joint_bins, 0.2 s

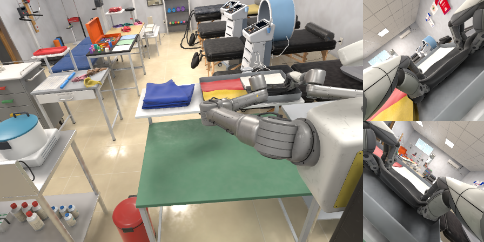R joints 53 45 -58 96 14 -53 67, 800 -157 330, 40 7 -91, 90 14 41, 2, tips 16 37 134, 26 56 136, 2 55 137, -11 48 129. L joints 65 34 -71 86 16 -49 71, 814 9 332, 39 -13 -91, -87 29 -41, 2, tips 16 -38 135, 25 -55 136, 10 -58 137, -12 -50 131. Torso joints 842. Base. Camera -403 500 1028, 82 -1 -57, -8 -99 -10

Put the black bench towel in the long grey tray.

128 128 128 128 128 128 128 0 124 104 138 132 149 135 128 145 132 128 141 130 128 128 128 128 128 128 128 0 124 154 139 132 106 135 129 112 132 128 112 131 128 128 128 128
